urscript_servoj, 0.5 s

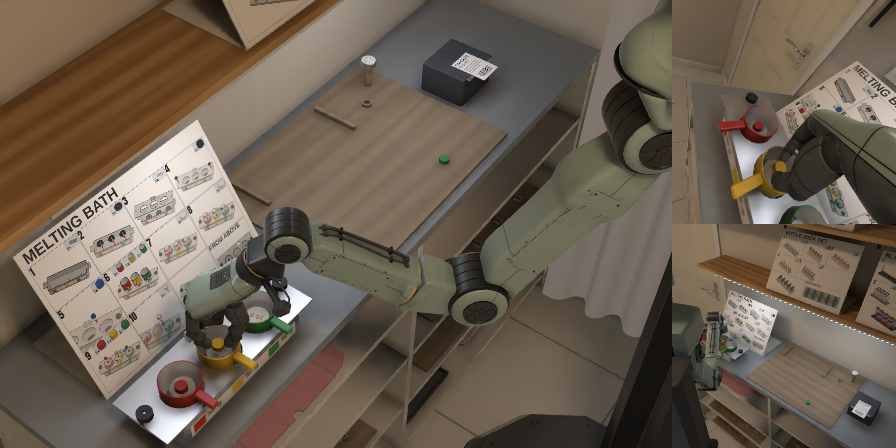R joints -6 26 97 0 -86 1, 719 88 87, 0 0 -100, 100 9 0, 8, tips 20 38 148, 21 76 149, 8 54 76, -13 52 68. Torso joints 666. Base. Camera 479 1081 1422, 3 -69 -72, -100 -4 0
servoj([-0.1095, 0.4574, 1.6881, -0.0083, -1.4949, 0.0153])
rq_move(238)
set_thumb([0.020, 0.038, 0.148])
set_index([0.021, 0.076, 0.149])
set_middle([0.008, 0.054, 0.076])
set_ring([-0.013, 0.052, 0.068])
set_torso([0.666])
set_base([0.000, 0.000, 0.0000])

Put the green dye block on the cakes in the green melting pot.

servoj([-0.1082, 0.4800, 1.7145, -0.0074, -1.5439, 0.0139])
rq_move(234)
set_thumb([0.019, 0.036, 0.148])
set_index([0.021, 0.077, 0.149])
set_middle([0.008, 0.053, 0.079])
set_ring([-0.013, 0.050, 0.071])
set_base([0.000, 0.000, -0.0004])
